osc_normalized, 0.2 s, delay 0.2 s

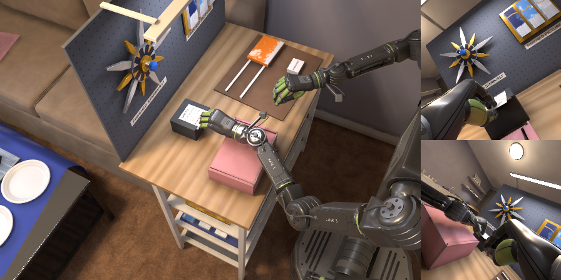R 501 -144 137, 50 47 -73, 53 50 68, 0, tips 14 43 123, 23 51 125, 4 50 126, -13 51 122, -28 53 109. L 706 13 82, 73 -6 -68, -68 -4 -73, 6, tips 15 -36 125, 21 -55 126, 4 -58 126, -12 -55 122, -27 -57 109. Base. Camera 212 681 1222, 32 -44 -84, -86 -51 -6

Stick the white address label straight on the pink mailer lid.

[0.000, 0.000, 0.000, 0.000, 0.000, 0.000, 0.99, 0.000, 0.000, 0.000, 0.000, 0.000, 0.000, 0.000, 0.000, 0.000, 0.000, 0.000, 0.000, 0.000, 0.000, 0.000, -0.005, -0.001, 0.012, 0.000, 0.000, 0.000, 1.00, 0.006, -0.061, -0.050, -0.003, 0.047, -0.033, 0.005, 0.027, -0.016, 0.003, 0.026, -0.013, 0.000, 0.000, 0.000, 0.000, 0.000, 0.000]
